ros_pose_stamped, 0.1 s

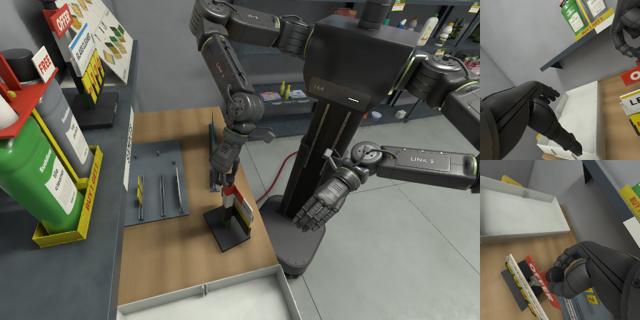R 533 -124 1121, -18 1 -98, 98 -9 -18, 25, tips 12 20 104, 20 57 105, 5 58 105, -8 34 48, -18 34 44. L 511 95 1121, 40 -23 -89, -90 10 -43, 81, tips 13 10 103, 18 -89 104, 3 -90 105, -11 -90 102, -24 -88 86. Base. Camera 885 118 1609, -61 -37 -70, -58 81 7
right_pose: {position: {x: 0.5330, y: -0.1245, z: 1.1210}, orientation: {x: -0.734, y: -0.673, z: 0.063, w: 0.067}}
right_gripper: {position: 0.0253}
right_thumb: {thumb_x: 0.0121, thumb_y: 0.0197, thumb_z: 0.1041}
right_index: {index_x: 0.0203, index_y: 0.0571, index_z: 0.1050}
right_middle: {middle_x: 0.0054, middle_y: 0.0582, middle_z: 0.1047}
right_ring: {ring_x: -0.0080, ring_y: 0.0344, ring_z: 0.0480}
right_little: {little_x: -0.0180, little_y: 0.0337, little_z: 0.0438}
left_pose: {position: {x: 0.5109, y: 0.0953, z: 1.1213}, orientation: {x: -0.634, y: 0.736, z: -0.223, w: 0.080}}
left_gripper: {position: 0.0806}
left_thumb: {thumb_x: 0.0127, thumb_y: 0.0104, thumb_z: 0.1033}
left_index: {index_x: 0.0177, index_y: -0.0891, index_z: 0.1042}
left_middle: {middle_x: 0.0033, middle_y: -0.0896, middle_z: 0.1052}
left_ring: {ring_x: -0.0105, ring_y: -0.0901, ring_z: 0.1021}
left_little: {little_x: -0.0236, little_y: -0.0879, little_z: 0.0857}
base: {forward: 0.0000, left: 0.0000, turn_left: 0.000}

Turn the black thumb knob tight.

right_pose: {position: {x: 0.5344, y: -0.1253, z: 1.1214}, orientation: {x: -0.908, y: -0.409, z: 0.038, w: 0.079}}
right_gripper: {position: 0.0104}
right_thumb: {thumb_x: 0.0133, thumb_y: 0.0307, thumb_z: 0.1016}
right_index: {index_x: 0.0192, index_y: 0.0516, index_z: 0.1039}
right_middle: {middle_x: 0.0048, middle_y: 0.0532, middle_z: 0.1038}
right_ring: {ring_x: -0.0085, ring_y: 0.0349, ring_z: 0.0474}
right_little: {little_x: -0.0180, little_y: 0.0347, little_z: 0.0429}
left_pose: {position: {x: 0.5111, y: 0.0951, z: 1.1213}, orientation: {x: -0.634, y: 0.736, z: -0.223, w: 0.080}}
